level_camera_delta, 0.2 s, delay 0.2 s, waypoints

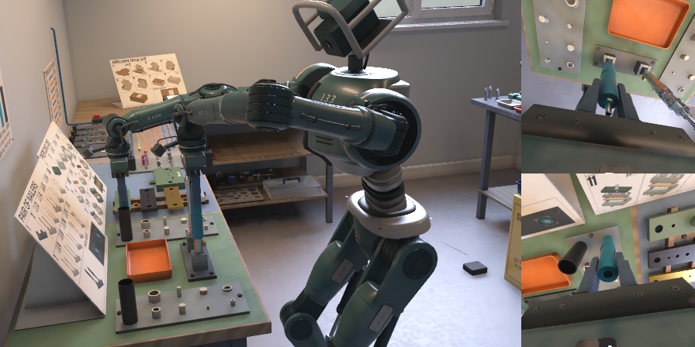R -419 599 1585, 0 100 1, -23 -1 97, 27. L -174 512 1327, 0 100 -1, -23 1 97, 27. Base. Camera 1498, -1 33 95, 100 3 0

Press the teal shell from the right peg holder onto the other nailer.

R500501500500500500473 L500501500500501499474
